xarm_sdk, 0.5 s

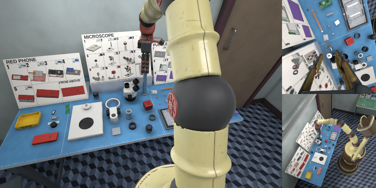R 716 22 215, 0 0 -100, -97 24 0, 46. Base. Camera -13 137 695, 72 -9 -69, -11 -99 1
arm.set_servo_cartesian([716.0, 22.0, 215.0, 180.0, 0.2, -103.7])
arm.set_gripper_position(295)
base.move(0.0, 0.0, 0.0)

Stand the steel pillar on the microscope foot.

arm.set_servo_cartesian([716.4, 22.2, 134.8, 179.9, 0.2, -103.7])
base.move(0.3, -0.2, 0.0)
